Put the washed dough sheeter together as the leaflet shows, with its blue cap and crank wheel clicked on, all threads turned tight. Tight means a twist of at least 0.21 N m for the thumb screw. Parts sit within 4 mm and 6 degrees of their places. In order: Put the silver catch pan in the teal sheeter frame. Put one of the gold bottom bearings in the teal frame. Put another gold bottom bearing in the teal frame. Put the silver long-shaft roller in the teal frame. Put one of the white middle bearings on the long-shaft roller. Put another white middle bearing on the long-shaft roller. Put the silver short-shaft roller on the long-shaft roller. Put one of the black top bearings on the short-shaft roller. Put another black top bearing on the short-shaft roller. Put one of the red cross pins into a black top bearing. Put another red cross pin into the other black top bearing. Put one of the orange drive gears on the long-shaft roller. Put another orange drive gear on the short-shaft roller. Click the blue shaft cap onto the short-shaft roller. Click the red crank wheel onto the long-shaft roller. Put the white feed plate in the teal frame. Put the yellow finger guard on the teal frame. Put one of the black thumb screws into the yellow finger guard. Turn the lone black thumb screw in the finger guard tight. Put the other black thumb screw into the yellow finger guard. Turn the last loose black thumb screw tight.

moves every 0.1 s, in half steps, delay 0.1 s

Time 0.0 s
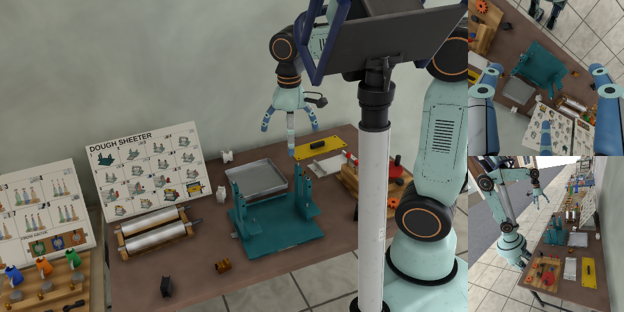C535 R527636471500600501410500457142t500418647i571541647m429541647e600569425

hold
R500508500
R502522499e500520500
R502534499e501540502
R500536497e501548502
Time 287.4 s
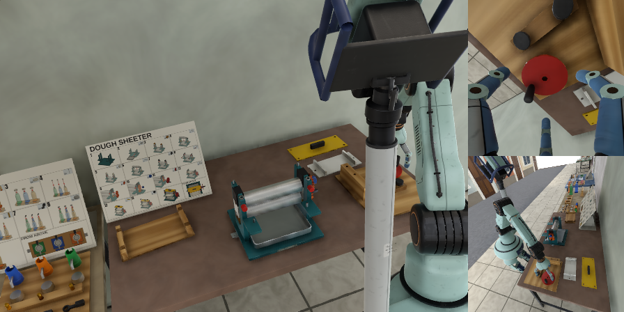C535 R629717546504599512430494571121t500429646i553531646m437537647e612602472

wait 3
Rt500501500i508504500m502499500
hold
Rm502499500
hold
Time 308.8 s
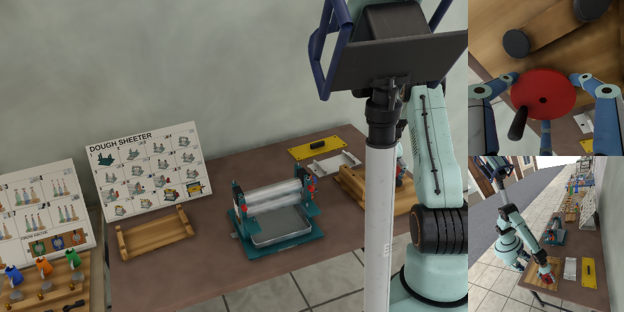C535 R628734545503600506421499561101t500445646i543525646m438536647e613611480

Rt500509498i492495501
Rt500511497i492495500m502499500
Rt500511498i493494499m504498500
Rt500510500i493494498m506497501
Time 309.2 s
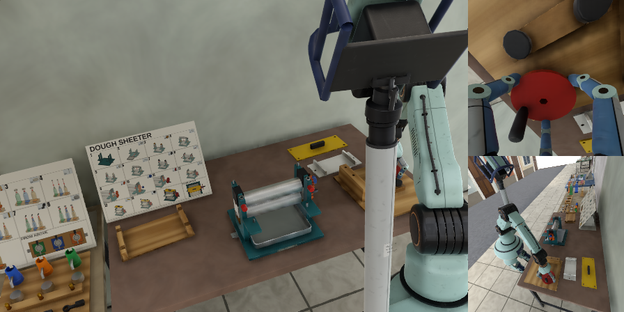C535 R628734545503600506421499561097t500449645i540524648m438536646e613611480

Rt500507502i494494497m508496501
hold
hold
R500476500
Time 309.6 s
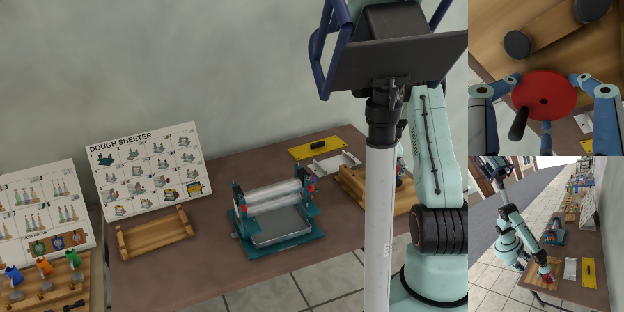C535 R628734545503600506421499561096t500449647i541522646m439536646e613611480

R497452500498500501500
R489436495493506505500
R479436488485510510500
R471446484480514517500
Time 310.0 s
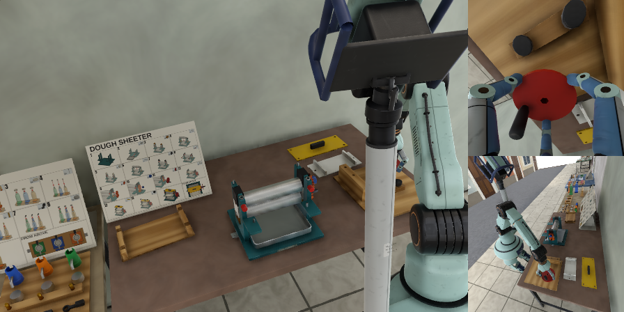C535 R626723544501600503423499563095t500451647i541521645m438537645e612607477

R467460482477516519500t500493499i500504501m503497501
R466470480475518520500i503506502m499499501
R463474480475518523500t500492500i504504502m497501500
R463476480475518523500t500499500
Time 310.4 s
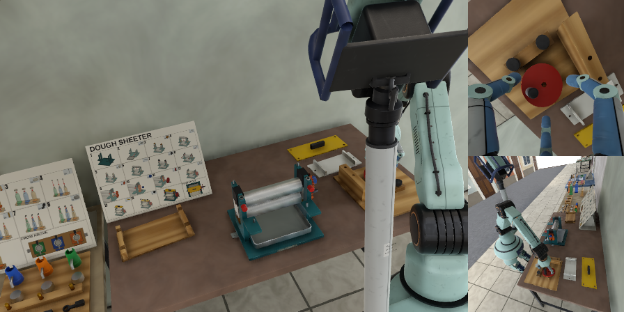C535 R619715539486598487431500573096t500445646i540524647m442534647e613606476

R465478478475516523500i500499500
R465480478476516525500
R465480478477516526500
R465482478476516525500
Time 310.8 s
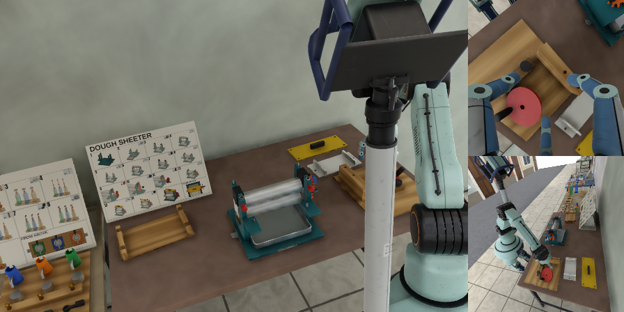C535 R611710535470592474440502580097t500446646i540524647m441534647e614608478

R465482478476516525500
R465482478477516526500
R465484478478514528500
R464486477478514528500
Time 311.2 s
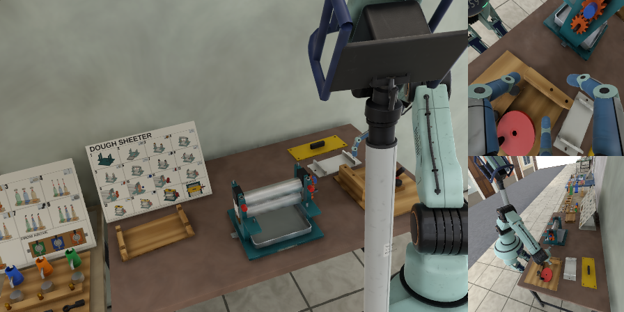C535 R603705530450579464449506586097t500446646i540523647m441534647e617611480

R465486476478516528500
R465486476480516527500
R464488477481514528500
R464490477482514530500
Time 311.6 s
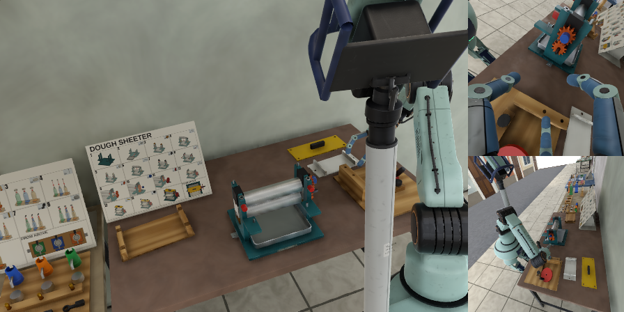C535 R593701524429558460458511590097t500446646i540523647m441534647e618613481

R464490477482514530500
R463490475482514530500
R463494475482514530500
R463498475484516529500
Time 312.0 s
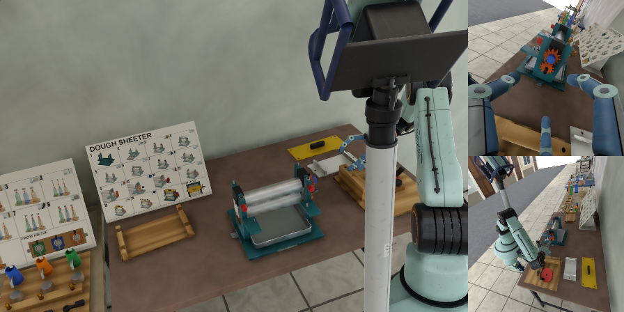C535 R585699519415535462465515592097t500446646i540523647m441534647e619615483

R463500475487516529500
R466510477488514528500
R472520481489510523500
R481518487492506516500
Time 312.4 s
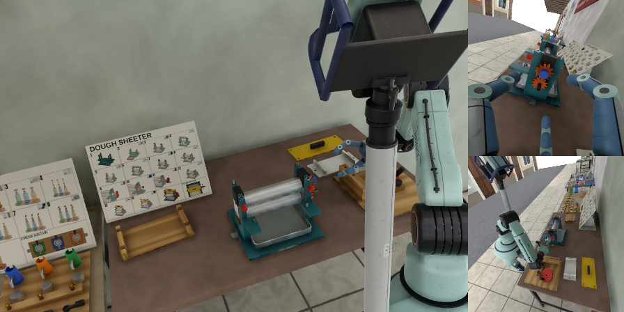C535 R577699514406513469472518594097t500446646i540523647m441534647e620619485

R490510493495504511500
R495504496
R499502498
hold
